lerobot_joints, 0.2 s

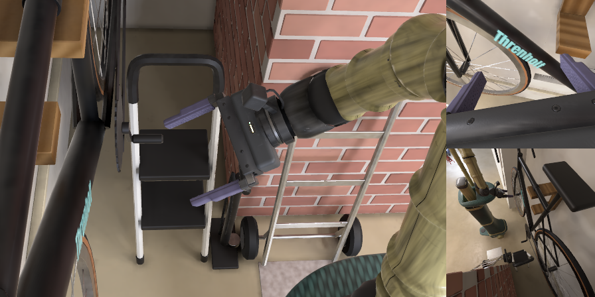R joints 72 7 -6 143 78 66 15, 313 -232 1370, 87 15 -46, 29 -92 26, 110. Torso joints 937. Camera 354 170 2014, -12 -54 -83, -99 7 10
{"j1.pos": 71.5, "j2.pos": 7.3, "j3.pos": -6.4, "j4.pos": 143.5, "j5.pos": 78.2, "j6.pos": 65.7, "j7.pos": 15.4, "grip.pos": 100, "t1.pos": 936.6}

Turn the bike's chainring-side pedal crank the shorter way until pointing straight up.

{"j1.pos": 71.6, "j2.pos": 13.6, "j3.pos": -7.3, "j4.pos": 142.6, "j5.pos": 82.8, "j6.pos": 60.6, "j7.pos": 7.5, "grip.pos": 100, "t1.pos": 936.6}
